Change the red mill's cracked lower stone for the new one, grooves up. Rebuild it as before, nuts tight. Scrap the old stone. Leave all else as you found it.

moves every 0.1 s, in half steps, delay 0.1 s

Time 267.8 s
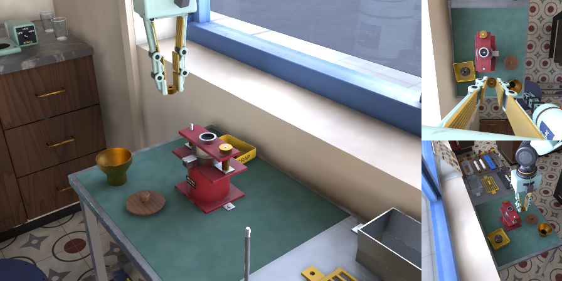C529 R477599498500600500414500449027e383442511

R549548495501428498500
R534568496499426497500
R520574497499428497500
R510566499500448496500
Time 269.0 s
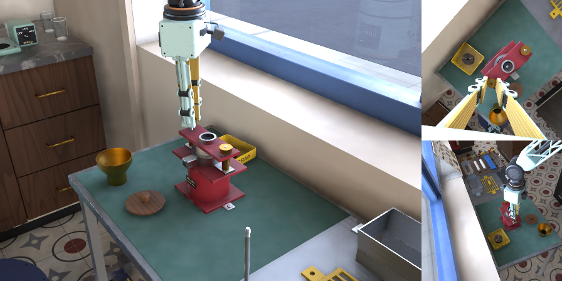C529 R486620497501600500471500404027e401455509

hold
hold
R500508500
R500516500
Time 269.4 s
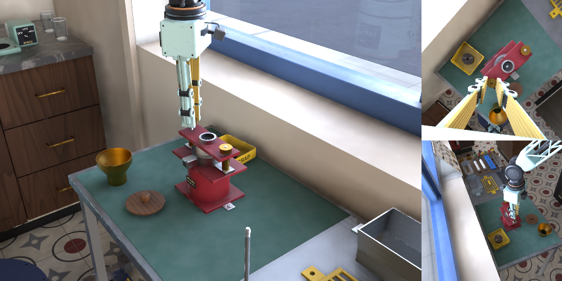C529 R487620497500600500471500404027e401455509

R500514500
R500506500500506500500
R500502500501534498500
R500502500500564500500
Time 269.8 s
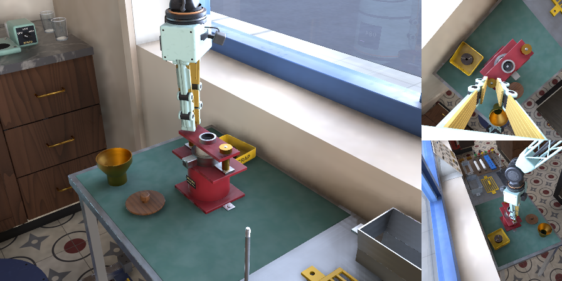C529 R486623497500600500467500406027e403456509

R500502500500578500500
R500502500500580500500
R500502500500582500500
R500502500500582500500
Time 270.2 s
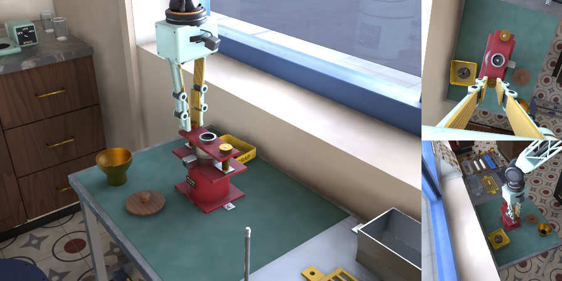C529 R486623497500600500421500438027e402456509

R500502500500582500500
R500502500500582500500
R500502500500582500500
R500500500500580500500
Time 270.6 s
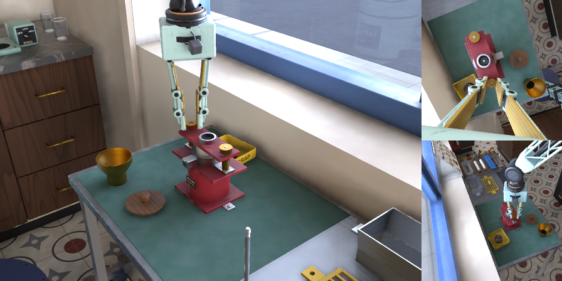C529 R486623497500600500400500495027e403456509

R500500500500580500500
R500500500500580500500
R500500500500582500500
R500500500500582500500
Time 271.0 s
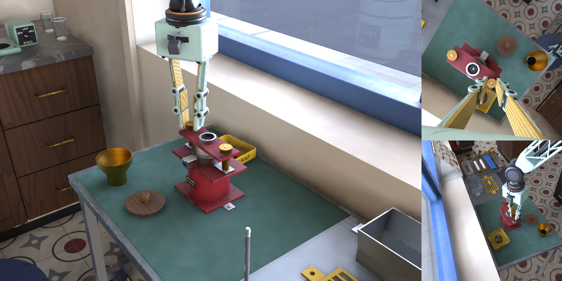C529 R486623497500600500414500552027e402456509

R500500500500582500500
R500500500500580500500
R500500500500580500500
R500500500500580500500
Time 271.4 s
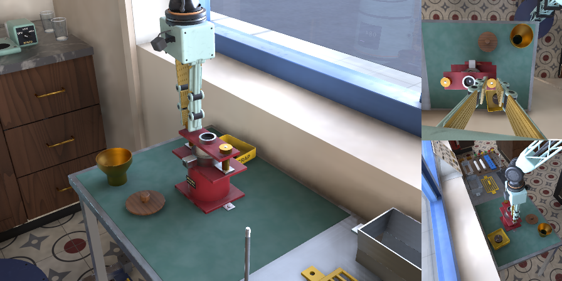C529 R486623497500600500459500591027e402456509

R500500500500580500500
R500500500500580500500
R500500500500582500500
R500500500500582500500
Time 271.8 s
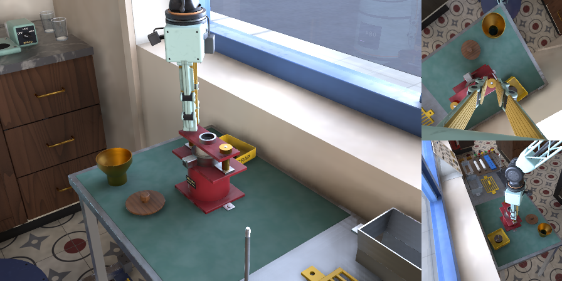C529 R486623497500600500518500598027e402456509

R500500500500580500500
R500500500500580500500
R500500500500582500500
R500500500500582500500
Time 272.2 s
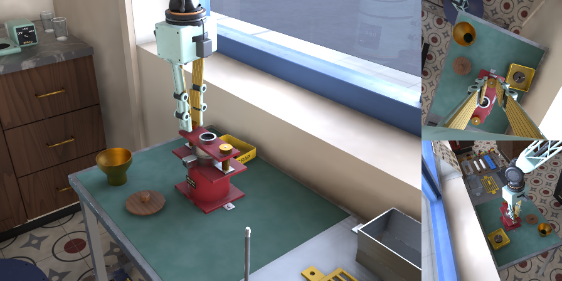C529 R486623497500600500571500571027e402456509

R500500500500580500500
R500500500500580500500
R500500500500582500500
R500500500500582500500
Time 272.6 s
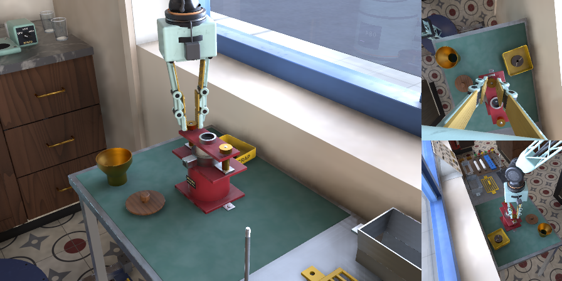C529 R486623497500600500598500518027e402456509

R500500500500580500500
R500500500500580500500
R500500500500582500500
R500500500500582500500
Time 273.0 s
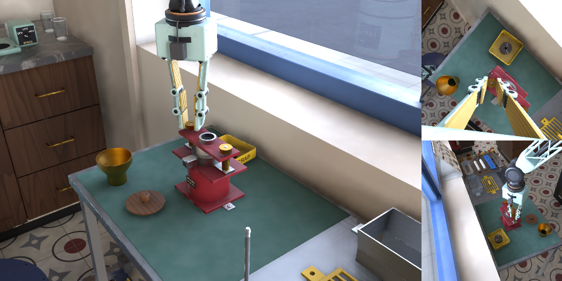C529 R486623497500600500591500459027e402456509

R500500500500580500500
R500500500500580500500
R500500500500582500500
R500500500500582500500
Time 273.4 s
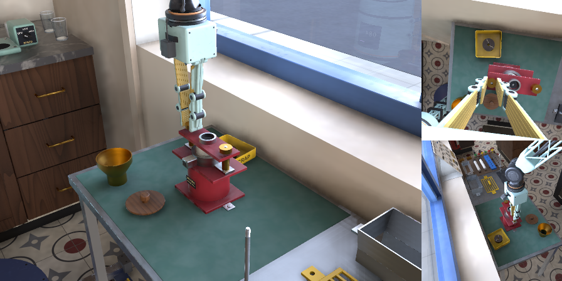C529 R486623497500600500552500414027e403456509

R500500500500580500512
R500500500500560500500
R500500500500532500500
R500500500500512500500
